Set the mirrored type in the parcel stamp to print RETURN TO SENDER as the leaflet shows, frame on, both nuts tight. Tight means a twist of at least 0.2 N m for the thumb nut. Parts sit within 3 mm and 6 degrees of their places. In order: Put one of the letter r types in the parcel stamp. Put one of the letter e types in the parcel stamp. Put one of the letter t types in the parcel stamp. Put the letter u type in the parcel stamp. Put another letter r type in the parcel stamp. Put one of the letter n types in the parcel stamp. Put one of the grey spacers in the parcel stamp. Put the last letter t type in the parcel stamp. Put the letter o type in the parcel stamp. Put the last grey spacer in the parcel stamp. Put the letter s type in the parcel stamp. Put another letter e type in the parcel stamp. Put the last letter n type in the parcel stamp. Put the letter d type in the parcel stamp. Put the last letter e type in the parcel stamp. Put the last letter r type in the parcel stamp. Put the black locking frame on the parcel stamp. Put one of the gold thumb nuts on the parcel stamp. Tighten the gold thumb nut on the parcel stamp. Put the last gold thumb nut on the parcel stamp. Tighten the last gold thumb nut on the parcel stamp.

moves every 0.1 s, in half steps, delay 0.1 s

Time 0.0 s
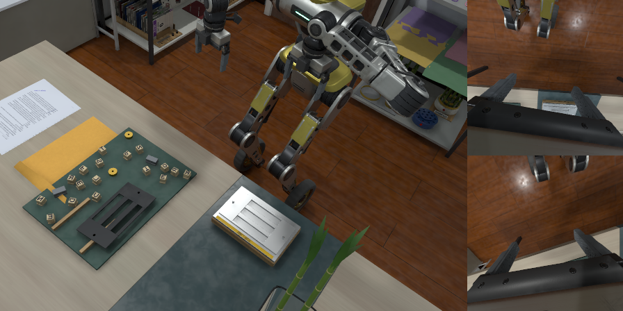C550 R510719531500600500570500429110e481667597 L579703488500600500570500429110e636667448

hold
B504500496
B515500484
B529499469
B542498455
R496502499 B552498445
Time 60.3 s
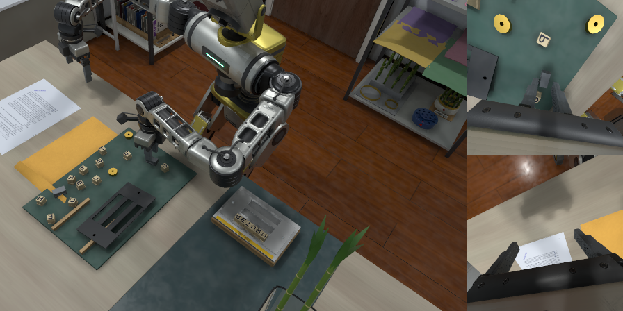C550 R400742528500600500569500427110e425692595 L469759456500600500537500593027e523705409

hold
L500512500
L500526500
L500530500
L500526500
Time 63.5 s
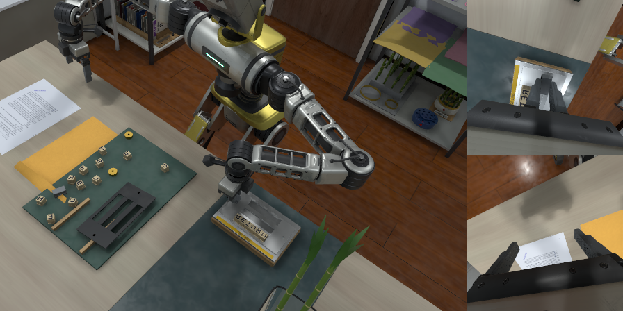C550 R400742528500600500569500427110e425692595 L537750415507599510557488582017e605695410

L535516479
L513518492
hold
hold
hold
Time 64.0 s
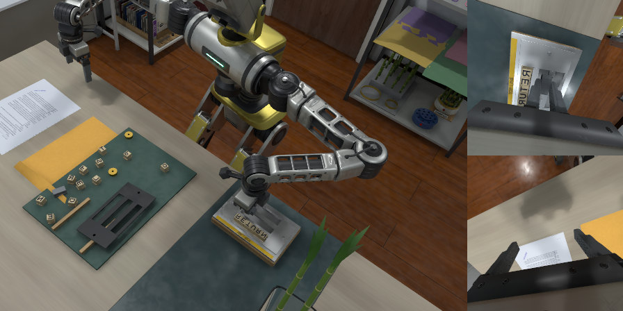C550 R400742528500600500569500427110e425692595 L546753409509599511559486579017e612693415

L498510500
L498518500
L498520502
L498516502
L496512497
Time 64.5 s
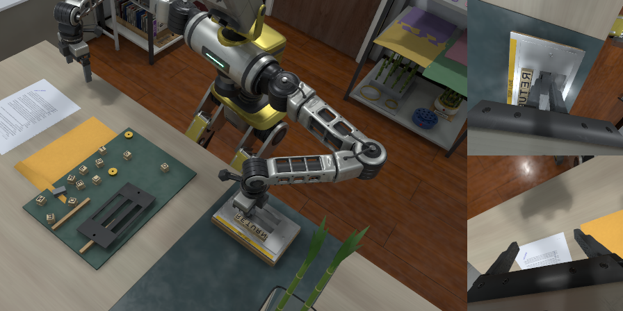C550 R400742528500600500569500427110e425692595 L546756410509599511559486579017e612694415

L497508495500500502500
L498506498493500505500
L500506502488500510500
L498506502486500512500
L500504502486500510500
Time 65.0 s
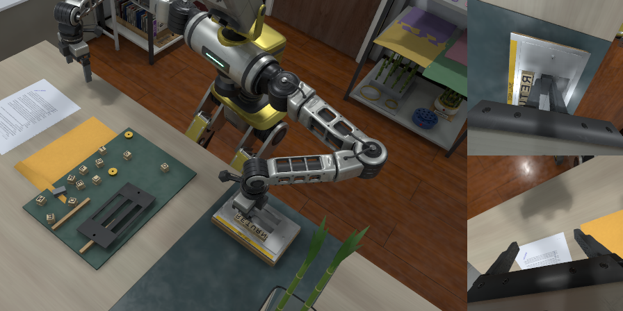C550 R400742528500600500569500427110e425692595 L545758409505600507560492580017e613693416

L500502502
L500502502498500502500
hold
hold
L500502502500500500514
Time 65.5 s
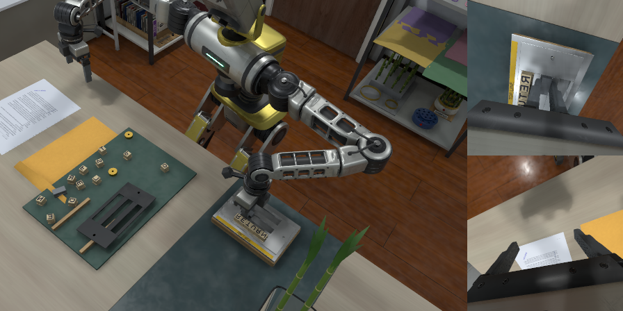C550 R400742528500600500569500427110e425692595 L545759410500600500560500580017e616692419

L500502502500500500510
hold
hold
L500492498
L500480498
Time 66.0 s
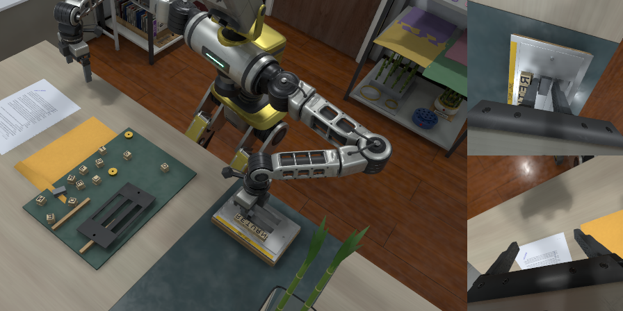C550 R400742528500600500569500427110e425692595 L545759410500600500560500580027e616692419

L493464503500502500500
L482446510500508500500
L457450520502520500500
L422476533502532500500
L401496542500542500500e392524424
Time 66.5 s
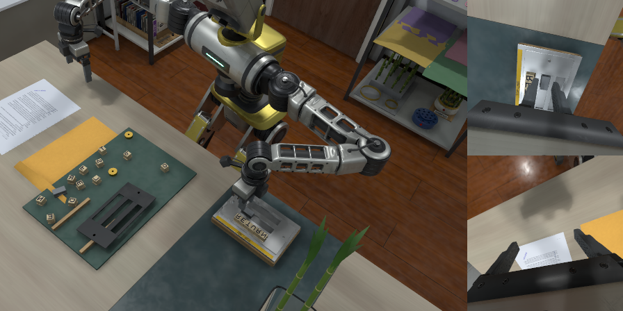C550 R400742528500600500569500427110e425692595 L540749412500600500566500575027e613693416

L394504547500546500500e377520429
L394504547500546500500e369520442
L394506547500544500500e367516456
L392506547500544500500
L392506549500546502500
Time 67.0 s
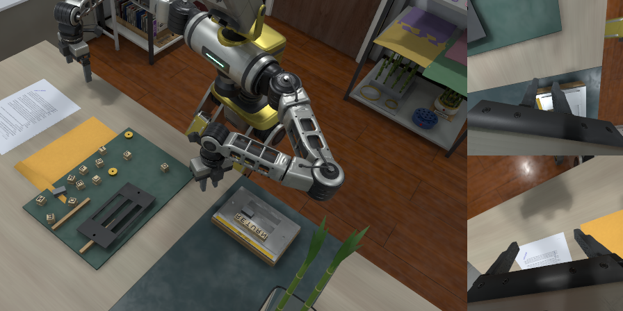C550 R400742528500600500569500427110e425692595 L512749424500600500591499542027e579699399

L392506549500546502500
L394504547500546502500
L394504547500546502500
L394506547500546502500
L392506547502544500500
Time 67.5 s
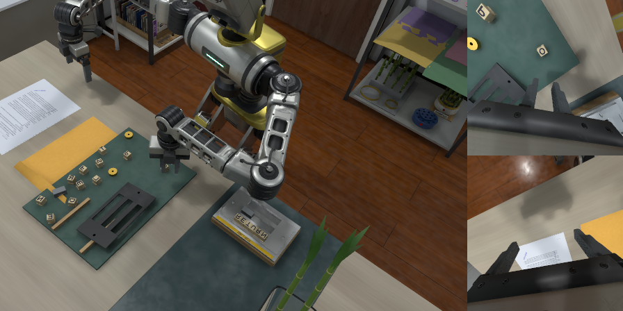C550 R400742528500600500569500427110e425692595 L483751437500600500600500500027e544701399

L392504547502544500500
L392504547500546502500
L392506547500546502500
L392506547502546502500
L392504547502546502500
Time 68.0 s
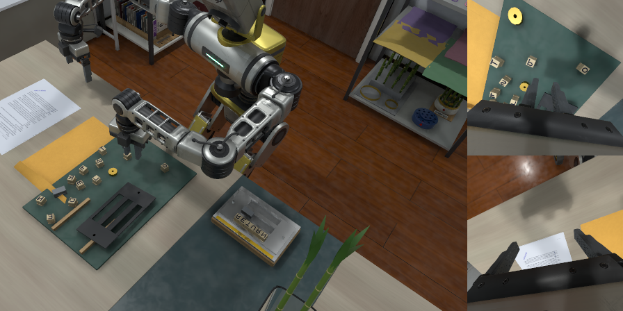C550 R400742528500600500569500427110e425692595 L454752450501600500591499459027e515701414

L401510542499542504500
L416518534499536504500
L442526522500524502500
L475528508500510502500
L494522499
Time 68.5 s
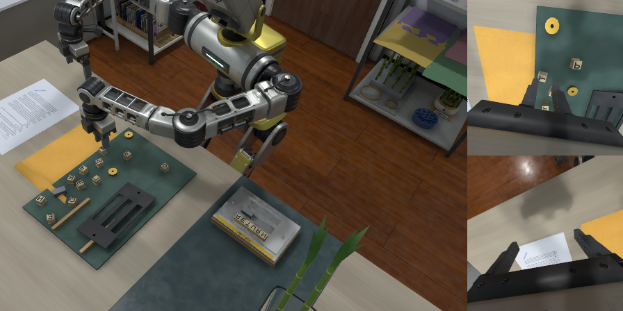C550 R400742528500600500569500427110e425692595 L430756461501600500571499430027e497700436

L499512496
hold
L500500500
hold
hold
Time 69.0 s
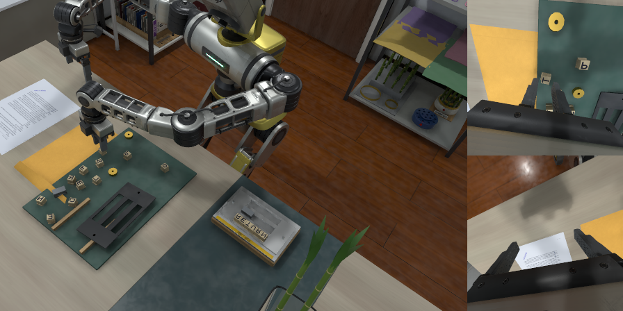C550 R400742528500600500569500427110e425692595 L429759461500600500571500429027e497702437

hold
L500512498
L500524498
L500530498
L498528500
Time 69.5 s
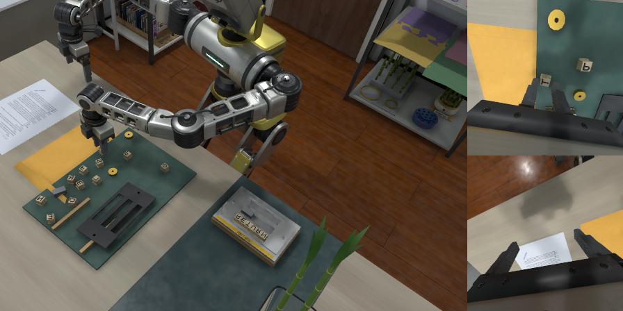C550 R400742528500600500569500427110e425692595 L429762461500600500571500429027e497703437

L498518500
hold
hold
L500498500500500500486
hold
hold
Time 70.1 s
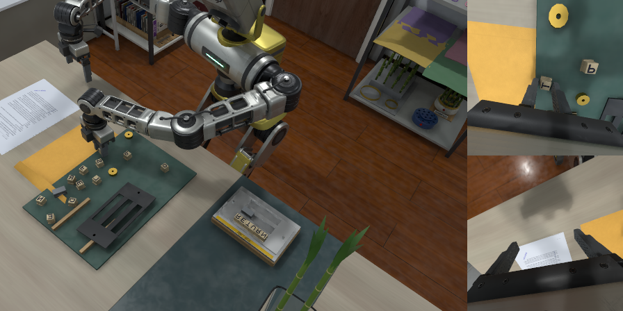C550 R400742528500600500569500427110e425692595 L429765461500600500571500429019e497705437

hold
L500498500
L500486500
L502470500
L507446497500498500500
L517430492500494498500
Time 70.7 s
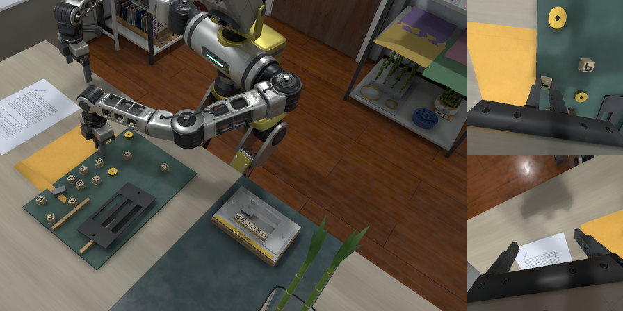C550 R400742528500600500569500427110e425692595 L429762461500600500571500429017e497703437

L552444477502480498500
L587468460502466498500
L607488449503458496500
L613496448503454494500
L615502448503454494500
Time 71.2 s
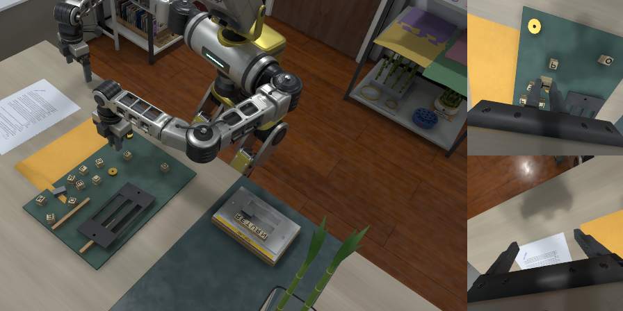C550 R400742528500600500569500427110e425692595 L446750453500600501585500447017e509698419

L615502448503454494500
L615502448503454494500
L615502448503454494500
L615502448503454494500
L615502448503454492500
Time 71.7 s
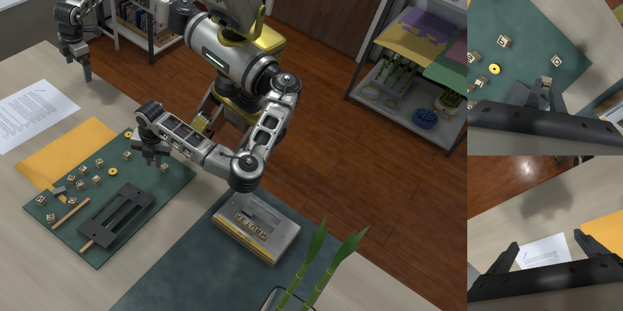C550 R400742528500600500569500427110e425692595 L477750439502600504599498487017e538700401

L615502448503454492500
L615502448501454494500
L617502448501454494500
L615502448501454492500
L615502448501456492500
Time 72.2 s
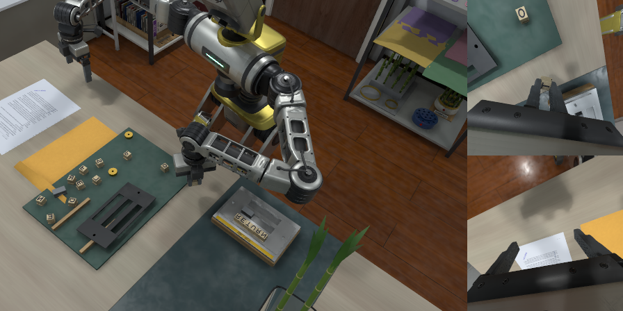C550 R400742528500600500569500427110e425692595 L508750425504600507595494530017e574700398

L615502448501456492500
L615500448499454492500
L610500449499456492500
L602502454499460492500
L587504458499466494500
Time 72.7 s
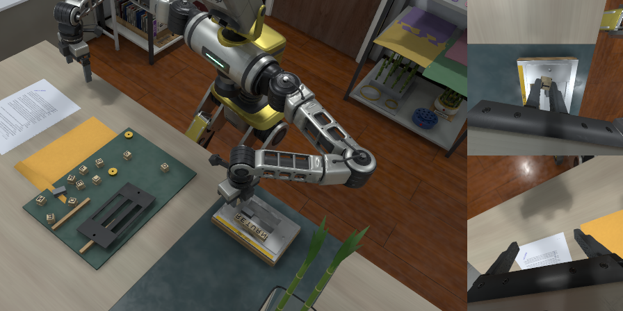C550 R400742528500600500569500427110e425692595 L539750411507599510574488567017e607695411

L557512472499478496500
L526518488500490498500
L507514497500496498500
L502506500
hold
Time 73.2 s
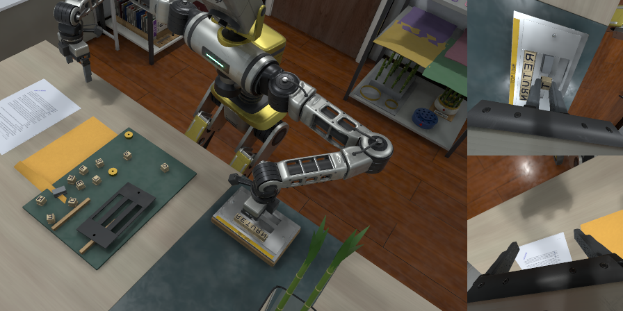C550 R400742528500600500569500427110e425692595 L552753404509599511560486579017e616692419

L500500500
hold
L500508500
L498516502
L498518502
L498516500
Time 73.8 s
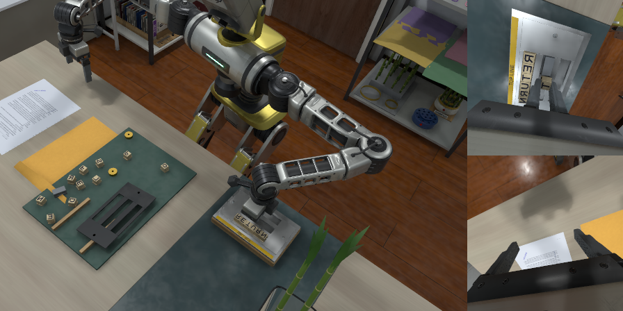C550 R400742528500600500569500427110e425692595 L552755405509599511560486579017e616692419

L496512497
L497508495498500502500
L498506498493500505500
L498506502488500510500
L498508502486500512500
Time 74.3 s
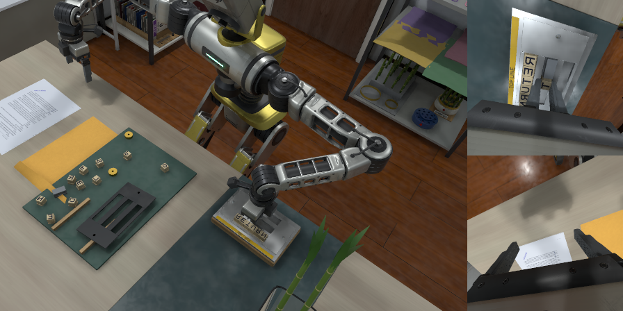C550 R400742528500600500569500427110e425692595 L551758404506599508560490579017e616692419

L500506502486500510500
L500502502491500507500
hold
hold
L500500500500500500515
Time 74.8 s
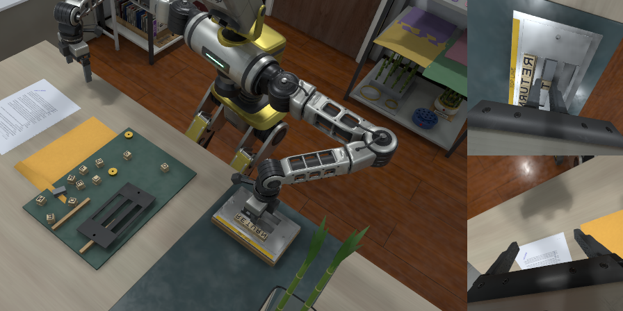C550 R400742528500600500569500427110e425692595 L551759405500600500560500580017e620690423

L500500500500500500510
hold
hold
hold
L500490500
L498476502
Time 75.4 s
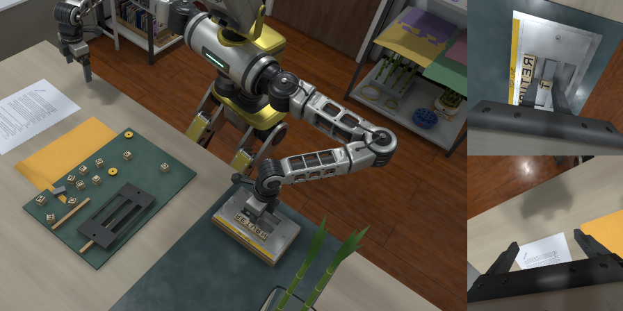C550 R400742528500600500569500427110e425692595 L551759405500600500560500580027e620690423

L491456507500496500500
L480444513500486500500
L449462531500470500500
L422488549500454500500
L408502559502444498500
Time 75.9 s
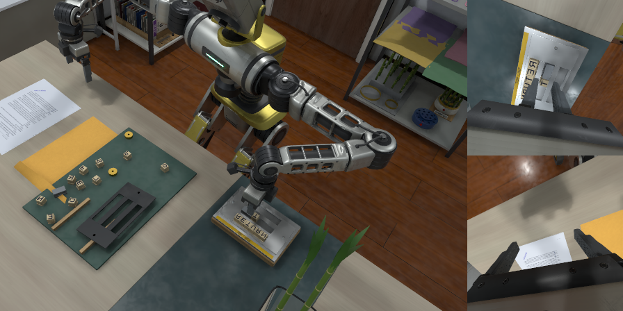C550 R400742528500600500569500427110e425692595 L546748408500600499551501586027e617691420

L406506561502442500500e398522424
L404510561500442500500e383520432
L404508559498440500500
L406508561500440500500
L406508561500442502500
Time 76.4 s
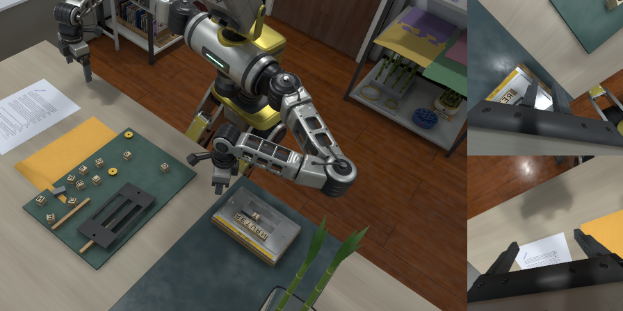C550 R400742528500600500569500427110e425692595 L520750425501600500499500600027e588698401

L406508561502442502500
L404508561502442500500
L404508561500442500500
L408510559500442502500
L422516551500452502500
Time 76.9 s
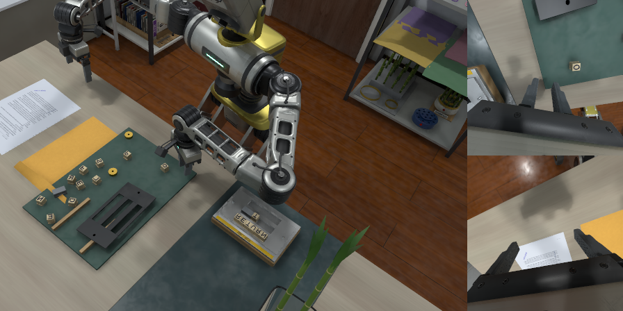C550 R400742528500600500569500427110e425692595 L494752441501600500448500585027e551704398

L440524538500464500500
L469528522500478502500
L491526507
L500516500
hold
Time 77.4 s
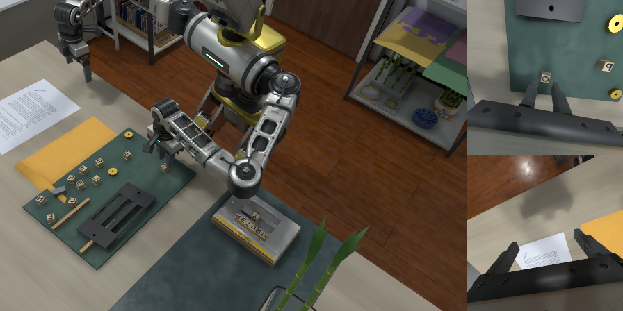C550 R400742528500600500569500427110e425692595 L481758450500600500426500567027e535709403

hold
hold
L500512498
L500524500500502500500e502504500
L500528500
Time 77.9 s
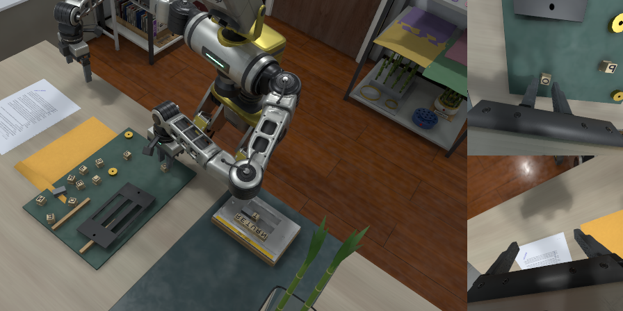C550 R400742528500600500569500427110e425692595 L481761450500600500426500567027e536710403

L498524500
L500516500
L500506500
hold
hold
L500500500500500498486
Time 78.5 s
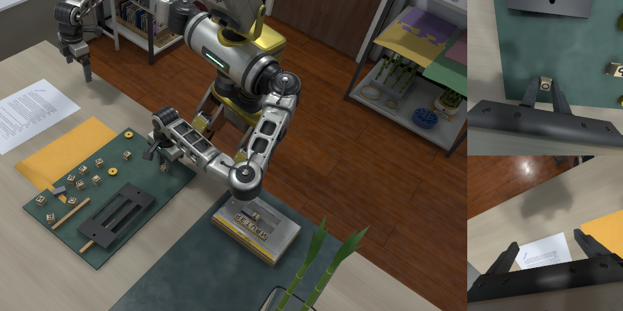C550 R400742528500600500569500427110e425692595 L481765450500600500426500568027e536711404

hold
hold
hold
L500498500
L500486500
L500472500
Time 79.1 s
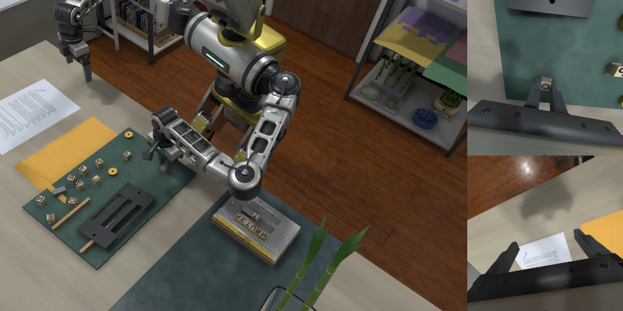C550 R400742528500600500569500427110e425692595 L481765450501600500426501568017e536711404

L502448498500502502500
L511432492500508500500
L540442474502524498500
L571464454505540497500
L592484441507550497500
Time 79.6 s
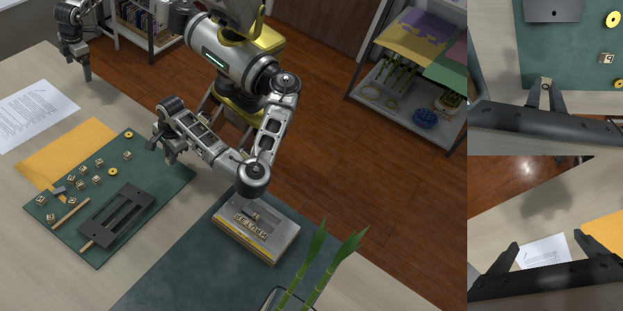C550 R400742528500600500569500427110e425692595 L487751446500600501436500576017e540705401

L598496438505556497500
L600500436504558499500
L600500436506558499500
L600500436507558497500
L600500436506558499500
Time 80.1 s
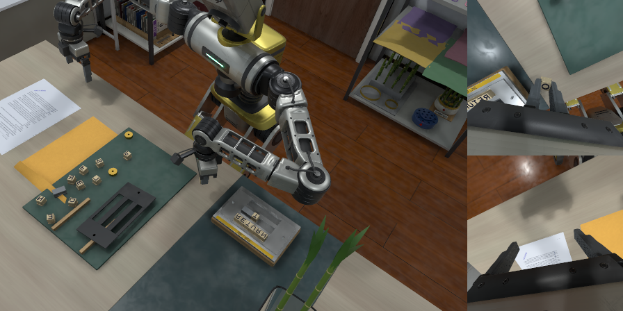C550 R400742528500600500569500427110e425692595 L514750428503600505483495598017e575701398

L600500436506558499500
L600500436506558499500
L600500436508558501500
L598500436508556501500
L590502440508552501500
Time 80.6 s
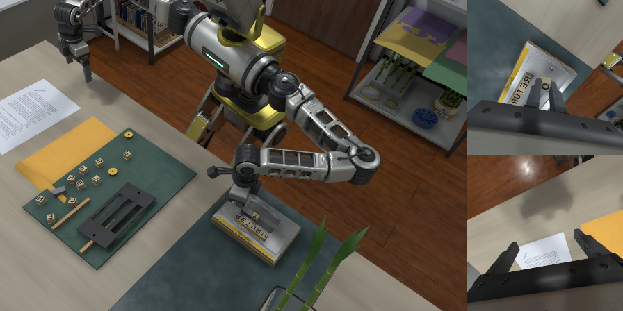C550 R400742528500600500569500427110e425692595 L541750411506599509535489593017e607695411

L574504450506544501500
L547512468504528501500
L522518487502514500500
L507514495
hold
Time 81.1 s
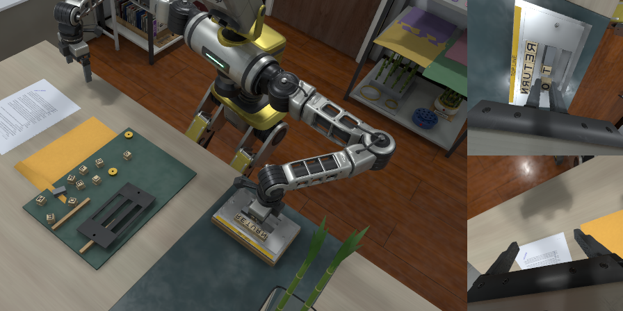C550 R400742528500600500569500427110e425692595 L556752402509599512560485579017e618691421

hold
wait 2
L498508502
L495518503
L495520503
L498516500
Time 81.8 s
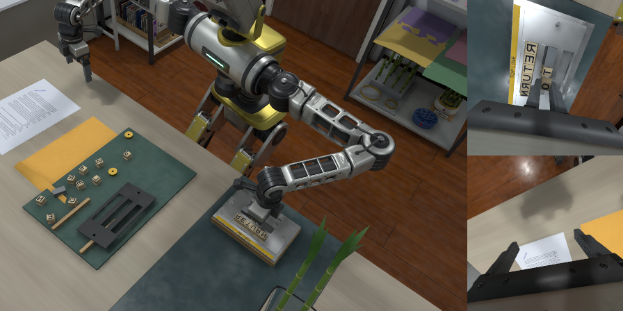C550 R400742528500600500569500427110e425692595 L555755402509599512560485579017e617691420

L498512498
L498508498498500502500
L498506498493500505500
L498506500487500508500
L498506502484500510500
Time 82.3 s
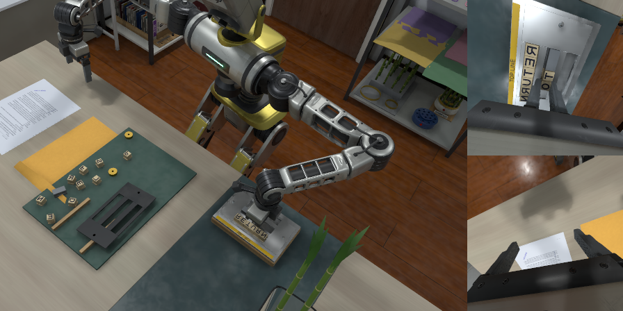C550 R400742528500600500569500427110e425692595 L555758402507599510560488579017e618691421

L498506502486500512500e519498523
L498504502
L498502502497500504500
hold
hold
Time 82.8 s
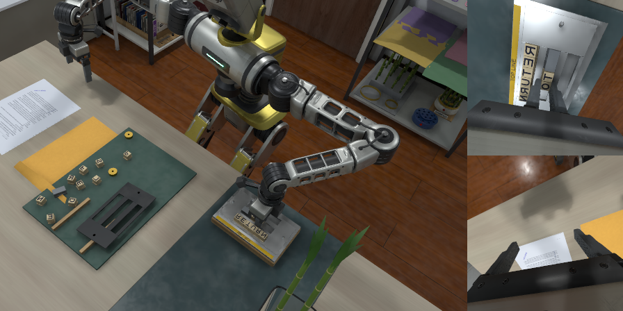C550 R400742528500600500569500427110e425692595 L555758402500600500560500580017e621690425

L500500500500500500500
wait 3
R500500500500500500460 L500500500500500500515
R500500500500500500460 L500500500500500500511
R500500500500500500460
R500500500500500500460
